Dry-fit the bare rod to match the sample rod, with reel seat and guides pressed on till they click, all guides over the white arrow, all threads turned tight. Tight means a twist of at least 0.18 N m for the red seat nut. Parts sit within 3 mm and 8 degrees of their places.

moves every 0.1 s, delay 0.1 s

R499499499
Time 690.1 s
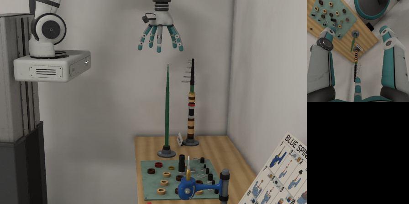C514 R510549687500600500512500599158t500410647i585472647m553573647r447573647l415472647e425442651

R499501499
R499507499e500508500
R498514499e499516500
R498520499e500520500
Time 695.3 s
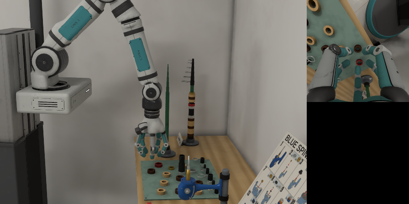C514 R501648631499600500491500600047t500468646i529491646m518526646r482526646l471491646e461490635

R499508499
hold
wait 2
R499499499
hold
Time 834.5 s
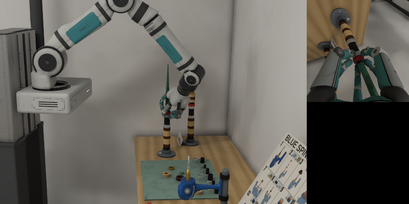C514 R519619683459575551453434559030t500478647i523493647m515520647r486518647l478493646e470500645

R499500501500487500500t500500499i499500500m500500499l504501501
R499500500t500504499i495501498m496494497r504496498l503501499
R498499499500502500500t500507497i490502495m492488494r508491495l507503496
R497499498500513500500t500510495i485504492m489485492r511487492l512504492
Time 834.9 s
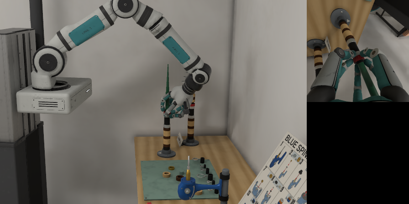C514 R519619683451575543444434550029t500479647i521494647m514520647r486518647l481494647e474504648

R496500497501525500500t500511494i484505491m489485491r511486491l514505491
R494499497501539500500m488486491l514504492
R492499497500550500500t500509496
R492499499500549500500i487507493m487489492r510484491
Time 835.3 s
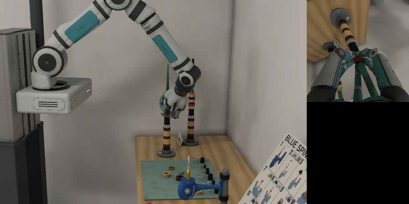C514 R518619683476575561472434570026t500481645i518492646m515516646r487518647l482494645e468497644

R493500500500544500500i488508493m486491493
R494500501500540500500m486494494r508482489
R495500501500533500500i490509494r506481490l515503492
R496500502500528500500m486495494r504479489
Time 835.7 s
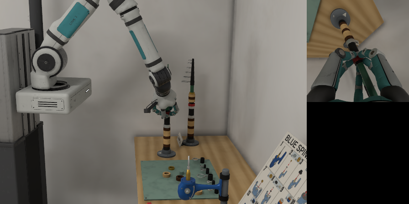C514 R517619683517576563520434573026t500481646i516492645m514514645r490522648l480494646e455485642

R496500502501526500500
R497500502501525500500t500508496i491509494m485495494r505479489l516502492
R497500502500524500500
R498500502500522500500i493509495m485496495r505478489l516502492
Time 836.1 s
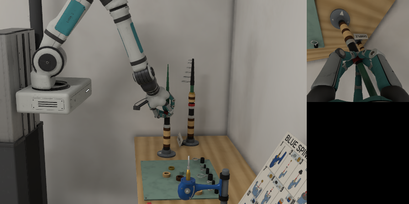C514 R516619683540575552546434560026t500482646i516493645m514515645r488521648l480494646e448481645

R498500502500521500500i493506496m487495495r507479489l515502492
R499500501500513500500t500503499i496503498m494497498r505492496l507501497
R500500500501502500500t500499500i500499500m500499500r502503500l500500501
R501500498501491500500m501500500l499500500
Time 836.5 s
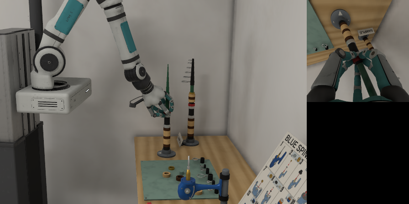C514 R516619684551576541559435548026t500482646i517495645m513515646r485519648l479494646e443479649

R503500498500483500500t500499500i501499500r502502500
R503499498500479500500t500499500m500500499r501501499l499499499
R503499498501477499500t500498500i501499500m500500499r500502500l498499500
R503500498501475499500t500494500i505497499m503504499r498505499l495498500
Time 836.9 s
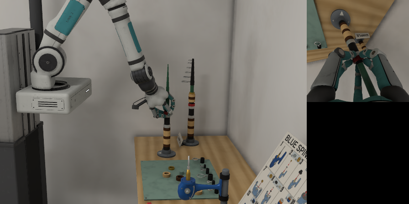C514 R516619683539576553545435561030t500480646i519494646m515517646r485522648l478493646e446480646

R503500498500473500500t500488500i510496500m505509500r496505499l492497500
R504499498500472500500t500493500i505498500m501504500r500498499l499499500
R504499498500467500500i504499501m501503501r499498499l499499500
R504499499500461500500t500502501m499499501
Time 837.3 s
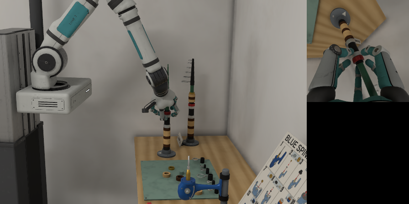C514 R517619683514575564516434574043t500470646i526491646m518523646r484525647l473491646e454484642

R505499499500457500500i499501501m499499501r501497500l502501501
R505499500500454500500t500505500i495502500m497496500r504494500l505502500
R504499501500455500500t500508500i492503500m495494500r506492500l508503500
R503499502500460500500t500505500i496502500m496496500r503495500l505502500
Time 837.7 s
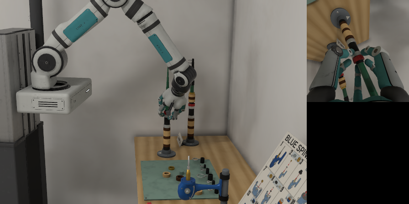C514 R519619683472576559467434568035t500474647i524492646m516521647r486520647l476492647e466495643

R502499502500470500500t500505500i496502500m496496500r500499499l505502500
R500500501500482500500t500502499i498501499m498496498r503497498l502501499
R499500500500492500500t500505497i492502496m495491495r507493496l506502496
Rt500508495i487503493m492486491r511489493l511504493
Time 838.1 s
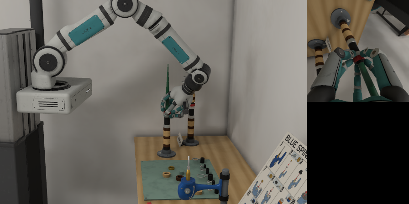C514 R519619683451576543444435550030t500479647i521494647m514521648r486517647l480494647e473504648

R498500498500507500500t500509495i485504492m490484490r512487491l514505492
R497500497501519500500l513505493
R495499496501533500500t500507497r511488492l512505494
R493499496500546500500i487505493
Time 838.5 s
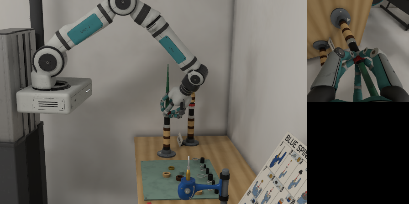C514 R519619683460575552454434560026t500481645i519493645m514518647r487517646l482495645e472502646

R491499497500551500500m489487492
R492499499500547500500i488507494m488490493r511485491l513503493
R493500500500543500500
R494500500500537500500i491508495m488494495r508482490l515503492
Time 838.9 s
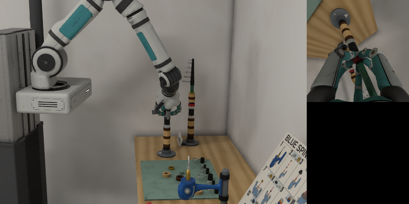C514 R517619683504575565504434575026t500481645i517492645m515514645r489520648l480495646e459489641

R495500501500530500500i492508495m487495495r506480490
R496500501501526500500m488495495r504479489l515502492
R497500501501526500500i493508495m488496495r503477489
R497500501500525500500r502476489l516502492
